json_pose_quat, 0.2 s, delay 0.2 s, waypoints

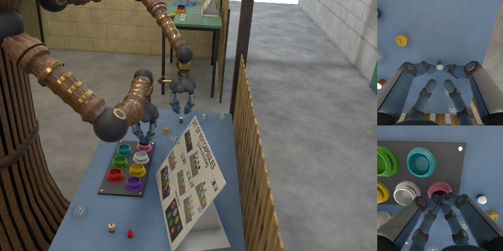R 480 43 61, 0 0 -100, 71 70 0, 2, tips 0 -8 180, 12 1 180, 0 14 180, -13 1 180. L 636 314 79, 0 0 -100, -70 71 0, 33, tips 0 26 179, 26 0 179, 0 -26 179, -27 0 179. Base. Camera 668 -1421 950, 0 87 -49, 100 2 5
{"right": {"position": [0.480, 0.043, 0.061], "rotation": [0.000, -0.385, -0.923, 0.001], "gripper": 0.002, "thumb": [0.000, -0.008, 0.180], "index": [0.012, 0.001, 0.180], "middle": [0.000, 0.014, 0.180], "ring": [-0.013, 0.001, 0.180]}, "left": {"position": [0.636, 0.314, 0.079], "rotation": [0.002, -0.381, 0.924, 0.000], "gripper": 0.033, "thumb": [0.000, 0.026, 0.179], "index": [0.026, 0.000, 0.179], "middle": [0.000, -0.026, 0.179], "ring": [-0.027, 0.000, 0.179]}, "base": [0.000, 0.000, 0.000]}

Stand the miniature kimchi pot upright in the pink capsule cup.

{"right": {"position": [0.480, 0.042, 0.060], "gripper": 0.016, "thumb": [0.000, -0.019, 0.179], "index": [0.018, 0.000, 0.179], "middle": [0.000, 0.018, 0.179], "ring": [-0.018, 0.000, 0.179]}, "left": {"position": [0.636, 0.314, 0.042], "rotation": [0.000, -0.376, 0.927, -0.001], "gripper": 0.023, "thumb": [0.000, 0.021, 0.179], "index": [0.021, 0.000, 0.179], "middle": [0.000, -0.021, 0.179], "ring": [-0.022, 0.000, 0.179]}, "base": [0.000, 0.000, -0.001]}
